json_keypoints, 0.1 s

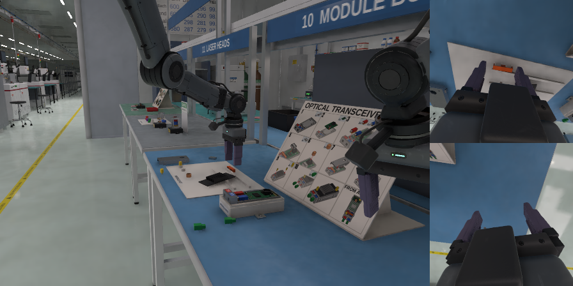R 258 -260 146, 26 -3 -97, 3 -100 4, 94. L 513 430 40, -1 0 -100, -26 -97 0, 65. Base. Camera -209 -427 341, 58 78 -21, 80 -60 0
{"right": {"points": [226.7, -256.2, 262.2, 255.8, -203.3, 143.8, 259.8, -317.1, 148.9]}, "left": {"points": [514.1, 430.3, 160.1, 502.6, 389.4, 40.1, 524.3, 471.6, 40.1]}, "base": [0.0, 0.0, 0.000]}

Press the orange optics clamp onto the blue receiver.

{"right": {"points": [226.6, -256.1, 262.2, 255.8, -203.2, 143.8, 259.7, -317.0, 148.8]}, "left": {"points": [513.4, 429.6, 159.2, 502.0, 388.7, 39.2, 523.7, 471.0, 39.2]}, "base": [-0.1, 0.1, 0.000]}
